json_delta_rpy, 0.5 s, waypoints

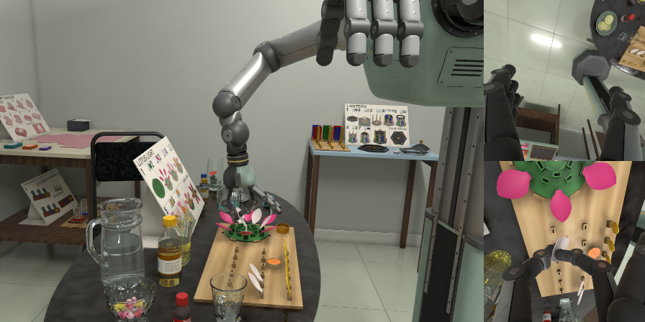R 373 -285 122, -12 2 -99, -97 20 12, 0, tips 0 -19 145, 23 101 130, 0 -5 135, -23 103 129. L 376 414 550, 0 0 -100, 0 -100 0, 126, tips 0 76 145, 23 -74 147, 0 -74 147, -23 -74 147. Base. Camera 537 823 530, -14 -97 -22, -99 13 3

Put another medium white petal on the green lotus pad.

{"right": {"position": {"x": 19.6, "y": -127.8, "z": -22.1}, "rotation": {"roll": -0.5, "pitch": -1.6, "yaw": 0.5}, "thumb": {"thumb_x": 0.0, "thumb_y": 7.4, "thumb_z": -2.7}, "index": {"index_x": 0.0, "index_y": 1.4, "index_z": -1.4}, "middle": {"middle_x": 0.0, "middle_y": -4.9, "middle_z": -2.4}, "ring": {"ring_x": 0.0, "ring_y": -0.4, "ring_z": 0.0}}, "left": {"position": {"x": 0.2, "y": -0.3, "z": 0.0}}, "base": {"forward": 0.0, "left": 0.1, "turn_left": 0.0}}
